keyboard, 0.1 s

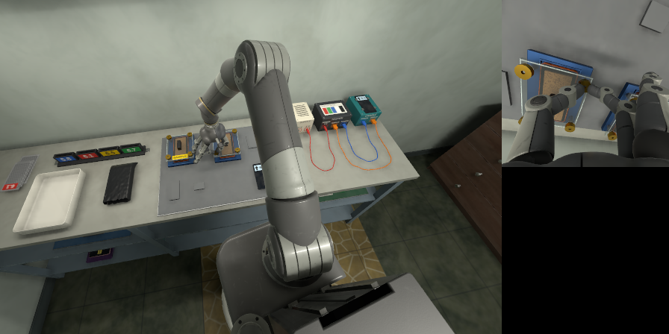R -176 819 625, -5 100 -2, -92 -6 -39, 4, tips 0 -14 172, 30 106 172, 0 14 176, -30 101 173. Camera 895, 0 84 54, 100 0 0

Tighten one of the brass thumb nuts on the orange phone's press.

> e4 x4 thumb 0 1 -1 middle 0 -2 -1
